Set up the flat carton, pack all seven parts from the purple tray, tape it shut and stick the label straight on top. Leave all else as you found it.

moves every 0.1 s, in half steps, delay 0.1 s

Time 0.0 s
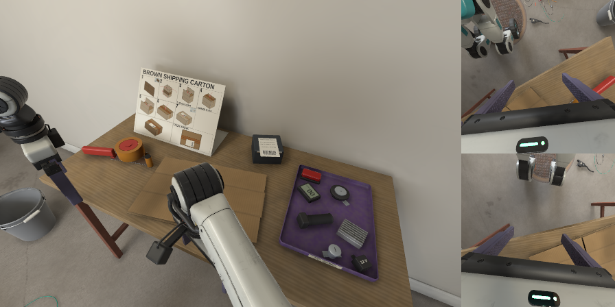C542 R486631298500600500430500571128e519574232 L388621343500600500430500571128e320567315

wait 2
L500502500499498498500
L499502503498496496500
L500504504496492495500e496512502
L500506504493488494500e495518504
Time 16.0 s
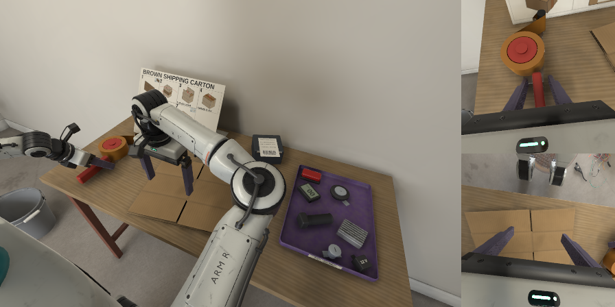C542 R453631354500600500409500540128e509573305 L374658403523582552592500460054e296593327

R527494501501516502500 L499396477490478487500
R548490505501532502500 L499416457481458476500
R552492504500542504500 L502444455475440467500
R544498505500548504500 L507466460472430462500
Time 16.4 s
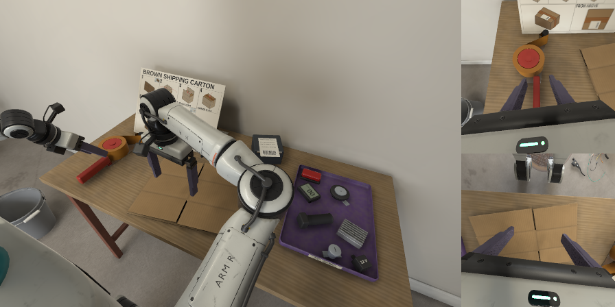C542 R461629355498600500419498559128e514573302 L374637396522584549598481489060e296592326

R539502505500552504500 L511478465470426461500
R537502504498554505500 L512482468468426462500
R534502503498552505500e514502492 L516486471469424463500e511480515
R532504503497552503500e518498486 L518488472470424465500
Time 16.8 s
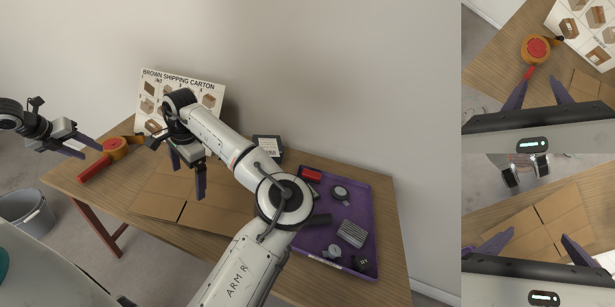C542 R470630356495600500449497586128e520574298 L377633389522588542579459546060e297589328

R534504503499552503500 L522486471470420465500
R534504503498552505500 L524490470471420469500
R535504504498550505500 L526494475472422471500
R533504505498550505500 L529496476470422472500
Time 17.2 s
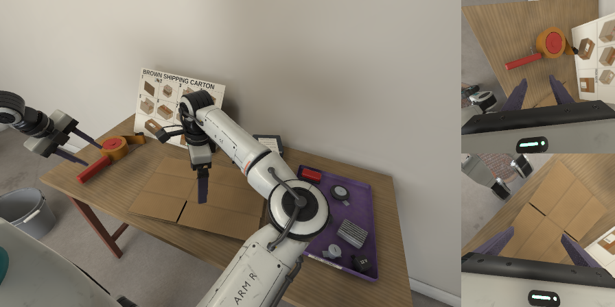C542 R477631357492600501486497599128e524574294 L382630383520591535526460588060e300585332

R532504503495552504500 L530496478470420472500
R534506503495552504500 L531498480471420473500
R534508503496552506500 L531502482472420475500
R534506503496552506500 L534504483471418478500
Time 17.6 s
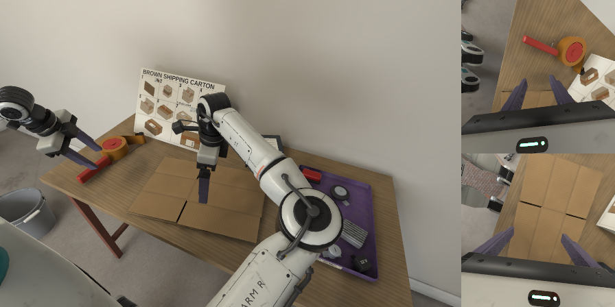C542 R483632358489599502521500598128e528575291 L388630379520594528470479593060e305581338

R535506504493550505500 L534506487471418480500e530474524
R535506504493550505500 L535508489472418482500
R532508503493552505500 L534508492473418483500
R532508503493552505500e511500486 L534510494473418483500
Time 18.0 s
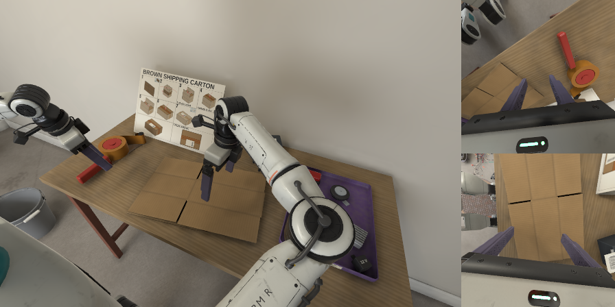C542 R491633358486599503557506582128e531576288 L396631376519596520419503559060e312576343

R534508503493550505500e511498486 L533514496472416486500
R534506503494550507500e511498486 L532516499473416488500
R532508503492552508500 L531518502474416490500
R532508503492550506500 L530518504474416492500e532488519
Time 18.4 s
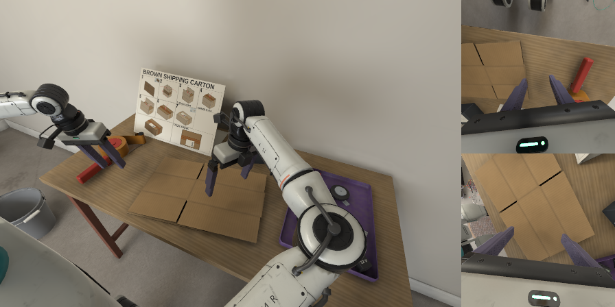C542 R498635359482598504584513553128e533576285 L403634376518598512402518497060e319573349

R534508503492550506500 L527520508475416493500e534486518
R534510503492550506500 L526520508474416496500e531492517
R533510505492550506500 L525522511474416496500e531496517
R535512504490550507500 L524526516475414498500
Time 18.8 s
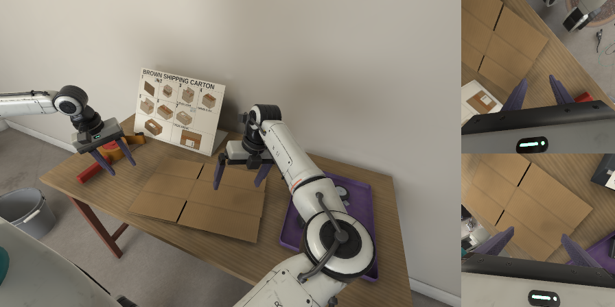C542 R506637360479598505597521511128e535577283 L410640378517599503430514430060e327571353

R548524505490552507500 L526540530476414500500
R559534505490548507500 L528550540477422501500
R541522504495528502500 L519534529487452501500
R513506501498508501500 L506510508497484499500
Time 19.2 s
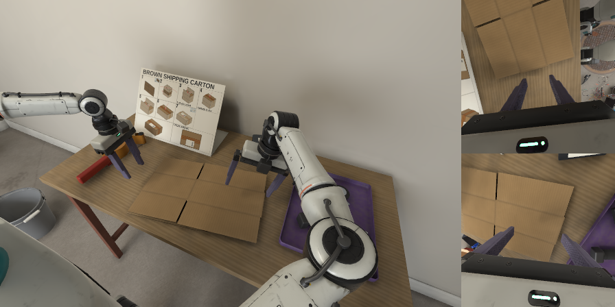C542 R516642361476597505595525479128e537580282 L415648384516599496475500403060e336573357

hold
R498500501
hold
L500498500500500500500
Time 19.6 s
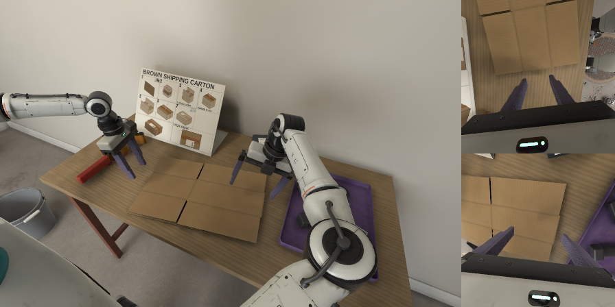C542 R517642361476597505594525478128e536580282 L415648384517599496477500403060e335573357

hold
R498500501
hold
hold
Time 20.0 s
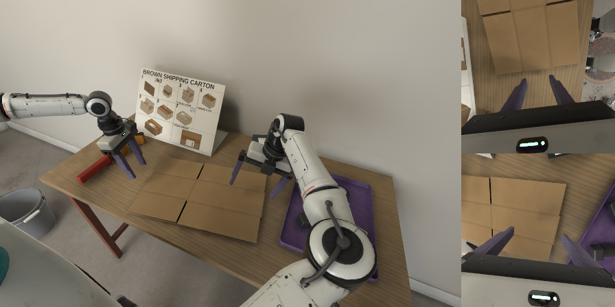C542 R516642361476597505594525478128e536580282 L415648384517599496477500403060e335573357

hold
R497542499 L502544499e504510505
R496580500 L504584498e508522509
R497570499 L504576498
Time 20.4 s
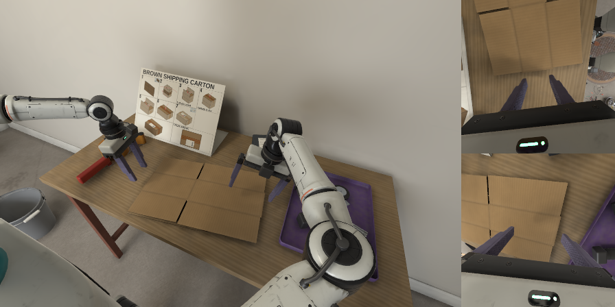C542 R516651361476597505594524478128e537584283 L415657384517599496477500403060e336576358

R500534500 L502542499
R500510500 L500518500
hold
hold
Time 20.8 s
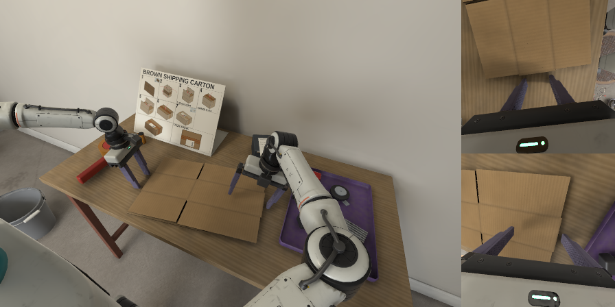C542 R516655361476597505594525478128e537586283 L416661384517599496477500403060e337577359

hold
R486500504 L500506500
R471500508 L500502500
R465498509 L500500500
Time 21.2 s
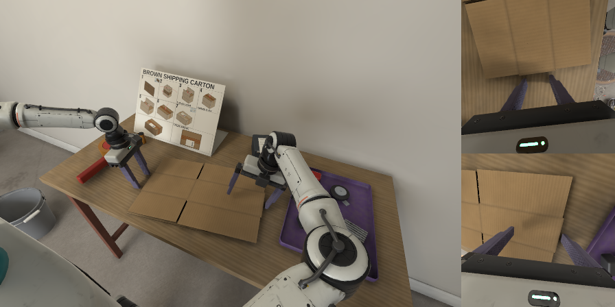C542 R513656362476597505594525478128e537586283 L416661384516599496477500403060e337577359

R466496508
R476484506
R480466504501500502500
R480448504
